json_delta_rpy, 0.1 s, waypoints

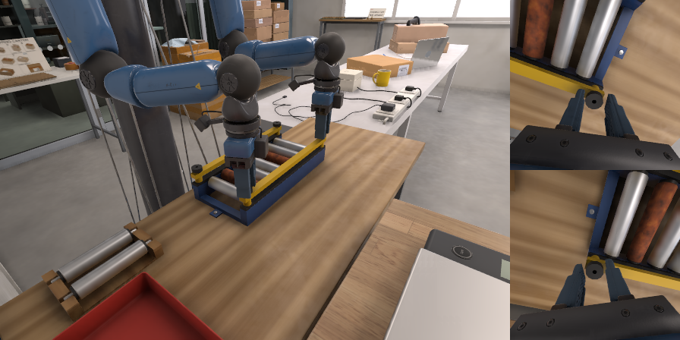R 442 -128 98, 0 0 -100, -41 91 0, 34. L 449 213 98, 0 0 -100, -18 98 0, 34. Base. Camera 766 -497 435, -54 66 -52, 79 61 -4

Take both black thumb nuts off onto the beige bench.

{"right": {"position": {"x": -0.2, "y": 0.1, "z": 0.2}, "rotation": {"roll": 0.0, "pitch": 0.0, "yaw": -41.3}}, "left": {"position": {"x": 0.2, "y": -0.2, "z": 0.6}, "rotation": {"roll": 0.0, "pitch": 0.0, "yaw": -41.2}, "grip": 0.37}, "base": {"forward": -0.1, "left": 0.1, "turn_left": 0.0}}
